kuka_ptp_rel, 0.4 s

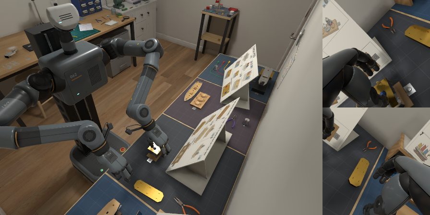R joints 58 84 -62 125 55 -61 64, 582 -232 925, 1 -1 -100, 100 3 1, 60, tips 17 9 124, 27 85 125, 6 85 125, -13 40 66. L joints 101 36 -106 98 62 -62 95, 623 -28 876, -2 8 -100, -100 -1 2, 57, tips 17 -12 124, 27 -85 124, 6 -85 125, -13 -40 67. Torso joints 569. Base. Camera 917 -446 1658, -40 59 -70, 81 59 3

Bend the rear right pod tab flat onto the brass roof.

R: PTP_REL {A1 0.06, A2 -0.05, A3 0.01, A4 -0.10, A5 0.08, A6 -0.03, A7 -0.09}
R: GRIP(59.5)
L: PTP_REL {A1 2.45, A2 4.30, A3 0.14, A4 7.82, A5 0.06, A6 -2.13, A7 2.61}
L: GRIP(59.7)
L: SET_thumb({thumb_x -0.5, thumb_y 4.1, thumb_z -0.1})
